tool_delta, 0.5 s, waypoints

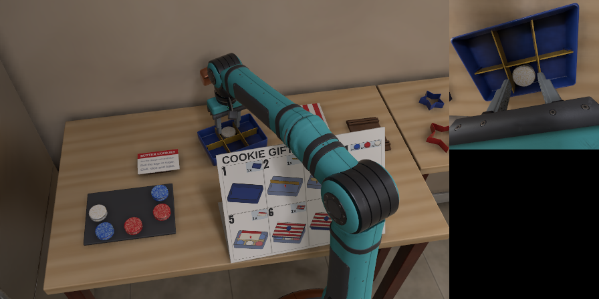R -25 1040 980, 0 100 1, -91 0 -41, 51. Base. Camera 1088, -3 76 65, 100 3 0

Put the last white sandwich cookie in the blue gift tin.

R526603472499500499517 B500500500
